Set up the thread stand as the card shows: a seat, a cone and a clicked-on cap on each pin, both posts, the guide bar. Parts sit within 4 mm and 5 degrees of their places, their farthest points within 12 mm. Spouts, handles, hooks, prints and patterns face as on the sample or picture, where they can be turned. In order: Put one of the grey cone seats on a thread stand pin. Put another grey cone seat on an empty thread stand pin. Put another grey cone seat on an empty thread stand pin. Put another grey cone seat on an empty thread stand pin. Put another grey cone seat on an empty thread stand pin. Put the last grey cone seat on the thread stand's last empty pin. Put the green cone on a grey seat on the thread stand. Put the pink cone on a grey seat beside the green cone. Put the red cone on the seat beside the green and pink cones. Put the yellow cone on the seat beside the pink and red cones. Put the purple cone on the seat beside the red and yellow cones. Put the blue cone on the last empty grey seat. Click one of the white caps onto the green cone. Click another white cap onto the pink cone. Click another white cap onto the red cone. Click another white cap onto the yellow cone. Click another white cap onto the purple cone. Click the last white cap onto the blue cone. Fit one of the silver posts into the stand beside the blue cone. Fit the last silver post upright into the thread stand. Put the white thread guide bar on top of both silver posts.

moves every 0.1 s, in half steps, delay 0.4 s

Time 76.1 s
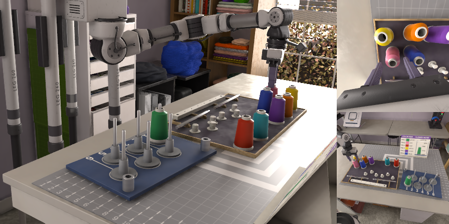C519 R593587586500600500465500406058e527545646

R500498500500502500460
R500500500500502500460
R500500500500500500460
R500500500500500500460
R500500500500500500490
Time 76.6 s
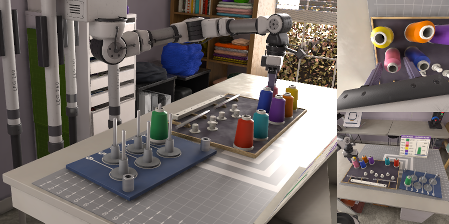C519 R593591586500600500465500407058e527547646

R500500500500500500490
R500498500500500500490
R500488500
R500472500
